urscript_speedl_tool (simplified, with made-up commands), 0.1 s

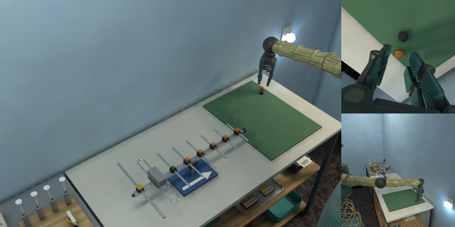R 522 1357 1797, 0 100 -1, -92 0 40, 36. Base. Camera 2231, 0 67 75, 100 0 0

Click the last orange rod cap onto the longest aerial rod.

speedl(in_tool([-0.002, 0.010, 0.079, 0.00, 0.00, 0.00]), a=5)
rq_move(186)
set_base([0.000, 0.000, 0.00])
